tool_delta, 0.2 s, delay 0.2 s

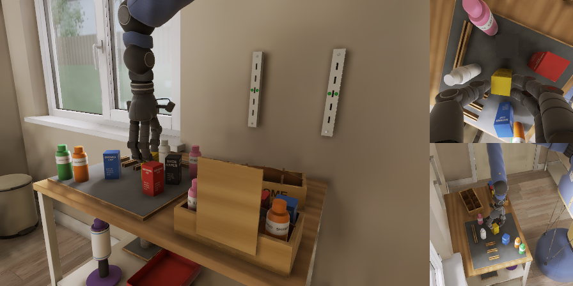R -188 203 683, 3 99 15, -17 16 -97, 40, tips 0 -33 177, 15 30 178, -15 30 178. Base. Camera 300, 1 24 97, 100 -4 0

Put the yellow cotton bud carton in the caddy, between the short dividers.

R500498495500500500482t500508498i500492498m500493498 B500500500
